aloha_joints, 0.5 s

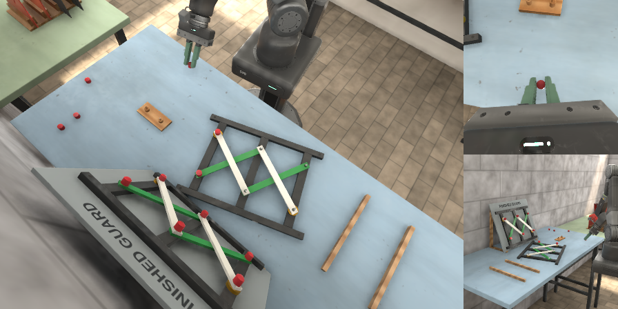R joints 56 27 120 66 33 61, 307 -214 898, 57 5 -82, 10 -100 0, 16. Torso joints 456. Camera 794 208 1564, -37 -17 -91, -52 85 5
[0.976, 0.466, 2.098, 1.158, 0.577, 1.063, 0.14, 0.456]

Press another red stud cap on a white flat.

[0.601, 0.346, 2.158, 1.114, 0.558, 1.201, 0.00, 0.456]
